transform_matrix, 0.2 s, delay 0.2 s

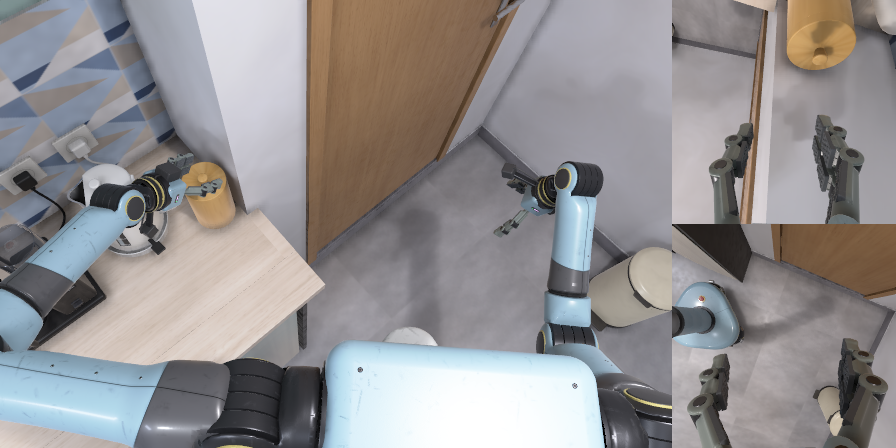R 511 -249 195, 14 24 -96, 93 -37 4, 104. L 480 426 310, 66 -38 -65, 50 86 0, 65. Camera -2 172 1240, 39 -3 -92, 7 -100 6
right matrix: 0.347 0.928 0.137 0.511 0.896 -0.371 0.244 -0.249 0.277 0.039 -0.960 0.195; gripper: 0.104
left matrix: -0.565 0.502 0.655 0.480 0.332 0.865 -0.377 0.426 -0.756 0.005 -0.655 0.310; gripper: 0.065

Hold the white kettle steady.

right matrix: 0.347 0.928 0.138 0.511 0.896 -0.371 0.244 -0.249 0.278 0.039 -0.960 0.195
left matrix: -0.569 0.306 0.763 0.487 0.041 0.937 -0.346 0.441 -0.821 -0.166 -0.546 0.292; gripper: 0.060
